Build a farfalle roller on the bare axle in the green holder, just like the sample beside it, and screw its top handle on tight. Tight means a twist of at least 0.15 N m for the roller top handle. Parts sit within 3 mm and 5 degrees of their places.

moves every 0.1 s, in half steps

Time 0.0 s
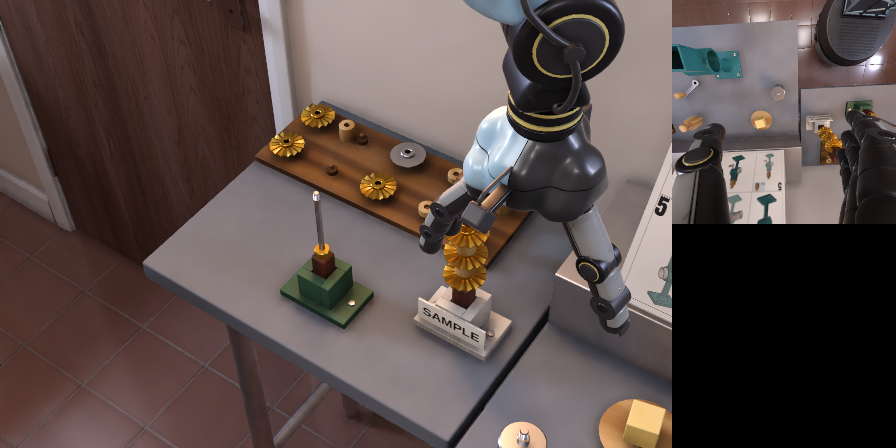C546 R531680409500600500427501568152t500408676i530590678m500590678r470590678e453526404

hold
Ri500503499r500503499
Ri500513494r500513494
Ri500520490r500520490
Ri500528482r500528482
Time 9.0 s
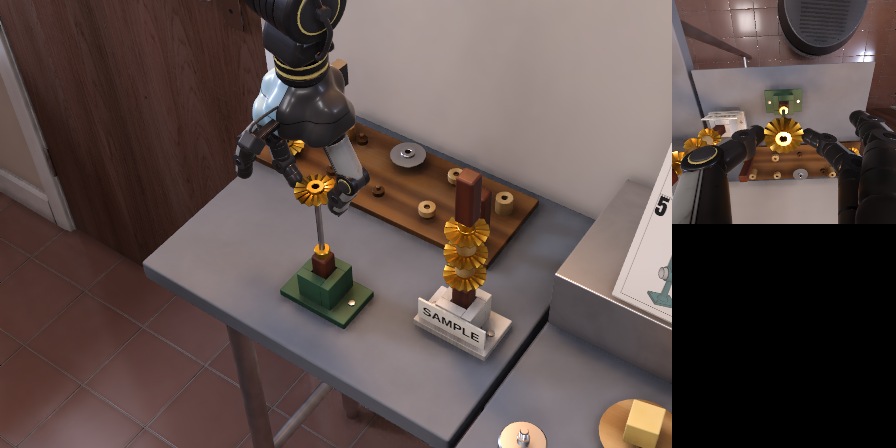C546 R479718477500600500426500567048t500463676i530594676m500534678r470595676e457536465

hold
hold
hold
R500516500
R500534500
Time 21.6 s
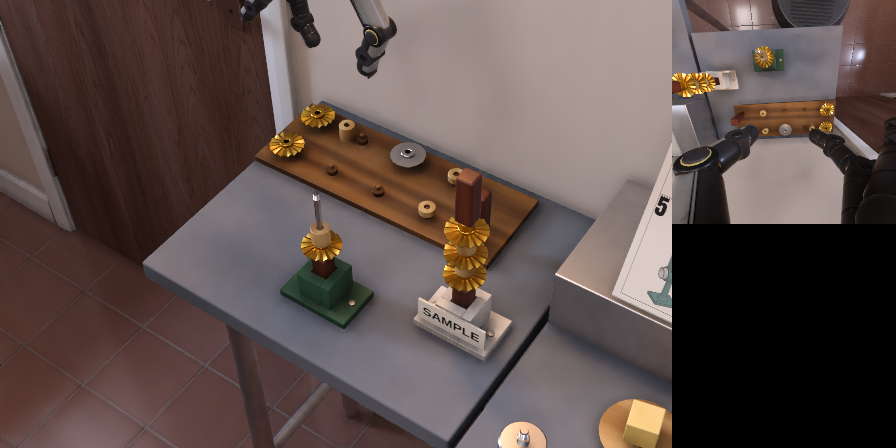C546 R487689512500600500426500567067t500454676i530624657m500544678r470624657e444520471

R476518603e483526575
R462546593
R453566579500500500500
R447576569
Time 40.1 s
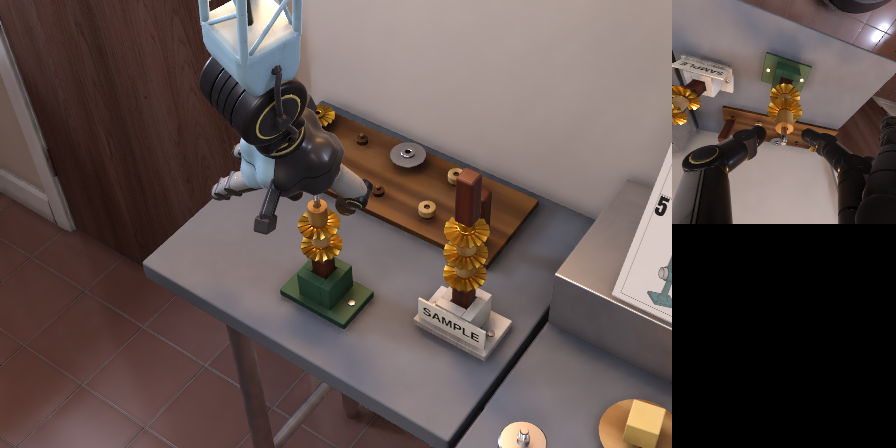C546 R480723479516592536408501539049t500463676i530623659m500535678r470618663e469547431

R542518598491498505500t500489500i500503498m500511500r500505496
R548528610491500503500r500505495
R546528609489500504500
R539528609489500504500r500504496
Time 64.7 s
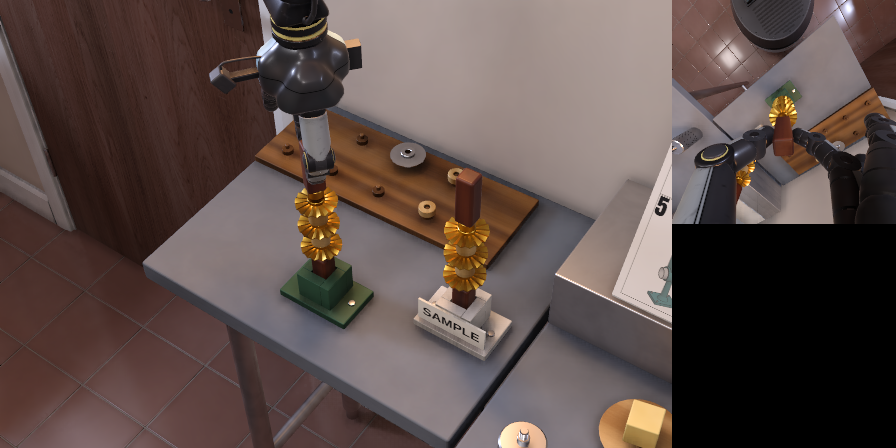C546 R479706477500600500487500599019t500477675i530608670m500519678r470609668e449525467

R501500497500594500500i500492505r500492505
R501500502498594501500r500492505e486502534
R500500500498596501500r500491504e485504537
R498500501500594500500
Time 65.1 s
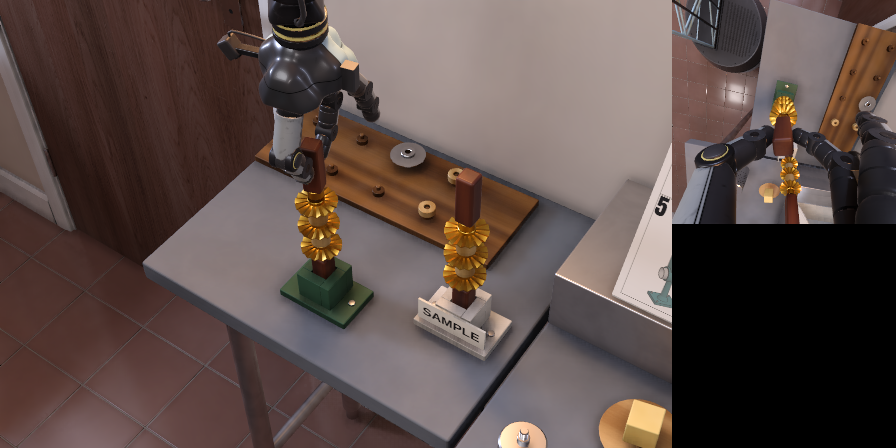C546 R479706477500600500552500585019t500477675i530601674m500519678r470600674e447526473

R500500500500594500500i500499500r500495502
R501502497500594500500
R500502500500594500500e484508541
R500500500500594500500i500497501r500499501
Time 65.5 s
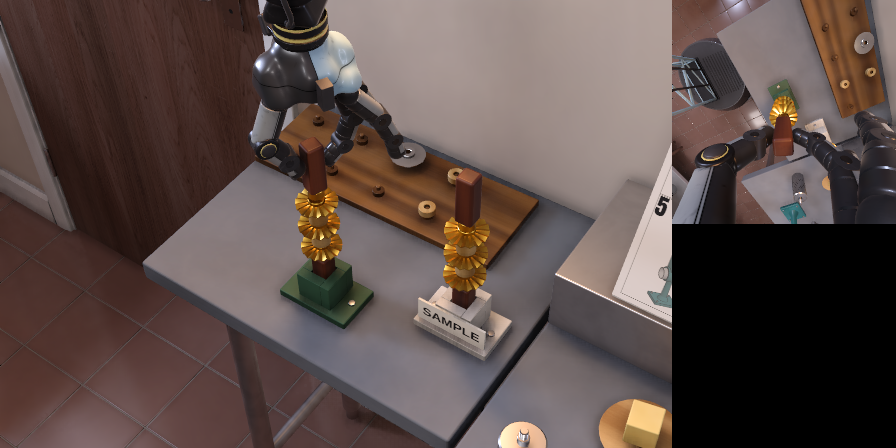C546 R479706477500600501594500534019t500477675i530599674m500519678r470595676e445526479

R500502500498594501500
R500502500498594501500i500496501
R500502500500594500500
R498502501500594500500
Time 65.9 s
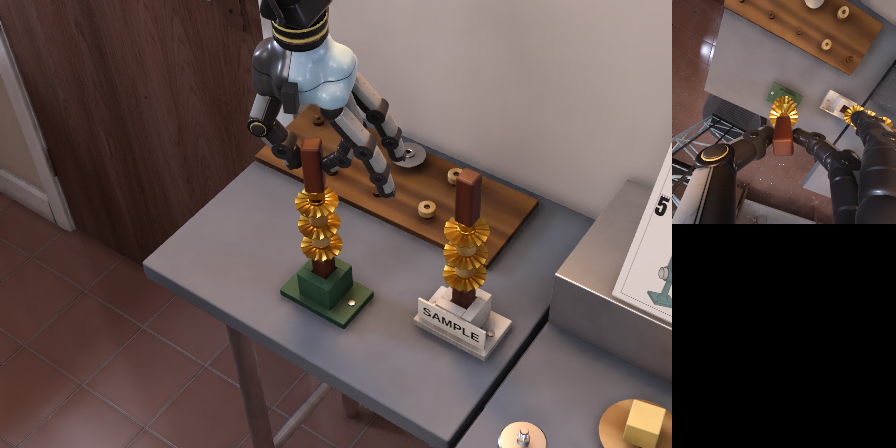C546 R479706477500600501595500468019t500477675i530595676m500519678r470595676e441528489

R499502498500596500500
R499502498498596501500
R499502498498594501500
R500502500500594500500
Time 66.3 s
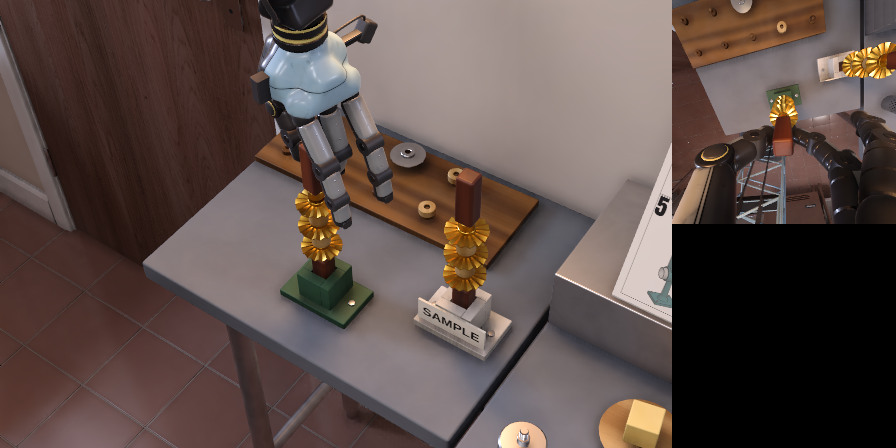C546 R479706477500600500554500416019t500477676i530595676m500519678r470595676e436531498

R497502499500594500500e475522544
R499502498500594500500t500506498m500492497
R497502499498592501500t500501500m500499500
R497502499498578501500t500499500m500501500
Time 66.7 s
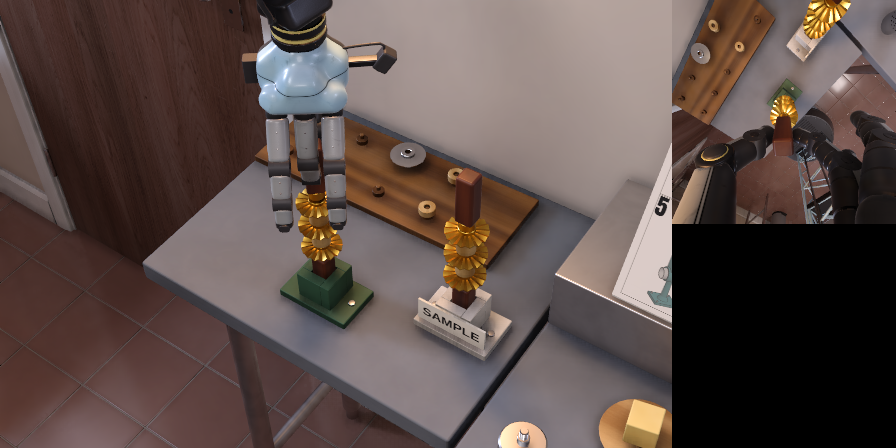C546 R479706477501600500491501400020t500477676i530595676m500520678r470595676e432535506

R499502498498544501500
R499502498500514500500t500499500
Rt500499500m500501500
R500500500500486500500t500495500i500502499m500505500r500502499
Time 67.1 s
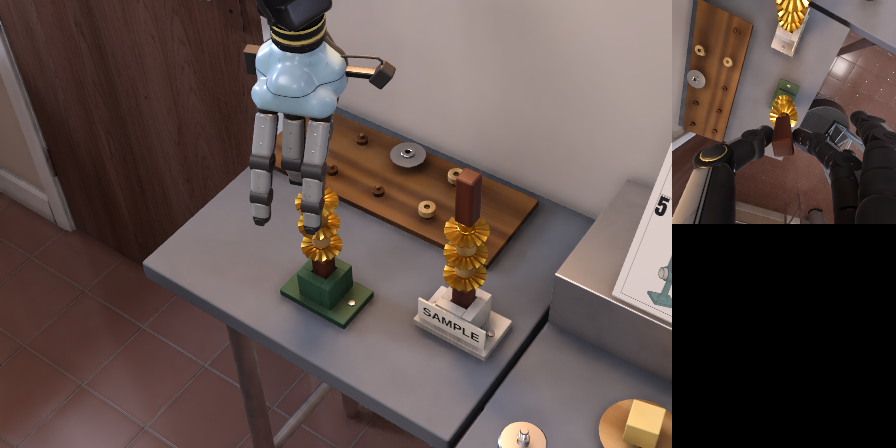C546 R479706477500600500471500404023t500475676i530595676m500521678r470595676e431536508

R500500500500452500500t500490500i500514493m500510500r500516492
R502500499500422500500t500490500i500517491m500510500r500522487e515488476
R502500499500408500500t500494500i500520488m500506500r500520487
R500500500500406500500t500498500i500515490r500514489
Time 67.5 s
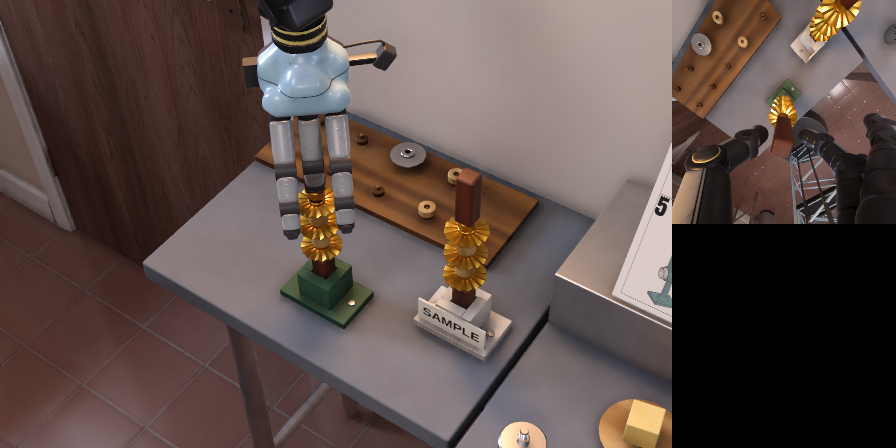C546 R479706477500600500516500401042t500466676i530611667m500531678r470614666e433534504

R499498503502404499500i500512491r500510492
R500498500502404499500t500501500i500508494
R502498499500406500500i500505496r500504497e522484459
R500500500501406502500
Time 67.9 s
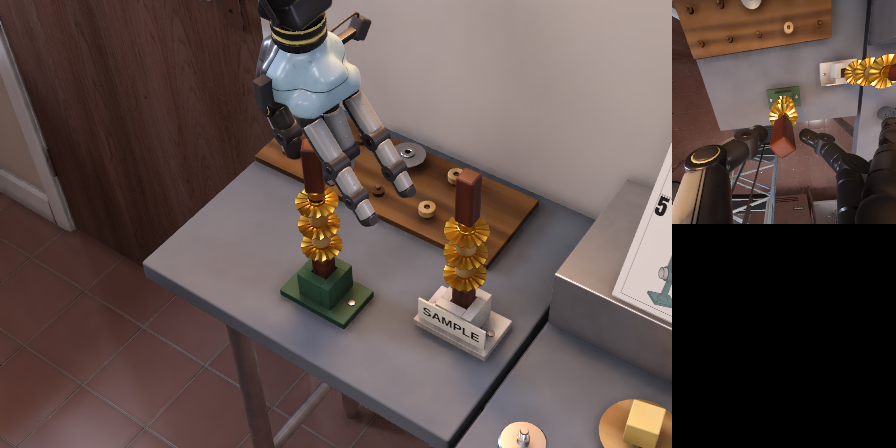C546 R479706476501600500574500433042t500466676i530624658m500531678r470624658e438530494

R499500504501404502500
R500500500502404499500
R500500500502406499500r500501499
R500498500500406500500e517492463
